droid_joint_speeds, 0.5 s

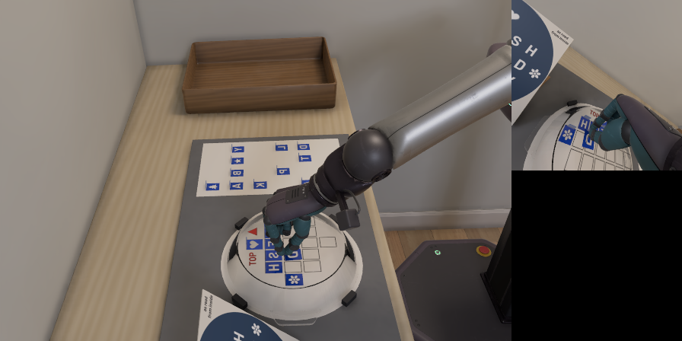R joints -67 71 -50 73 27 24 40, 618 365 98, 7 -1 -100, 99 -12 7, 0, tips 15 39 124, 17 51 126, 7 44 64, -10 42 58, -22 41 52. Torso joints 756. Base. Camera 636 947 750, 3 -77 -63, -100 0 -4

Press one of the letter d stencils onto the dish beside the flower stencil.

[0.00, 0.04, 0.01, -0.02, 0.00, -0.01, 0.03, 1.00, 0.000, 0.000, 0.000, 0.000, 0.000, 0.000, 0.000, 0.000, 0.000, 0.000, 0.000, 0.000, 0.000, 0.000, 0.000, 0.000, 0.000, 0.000, 0.000]
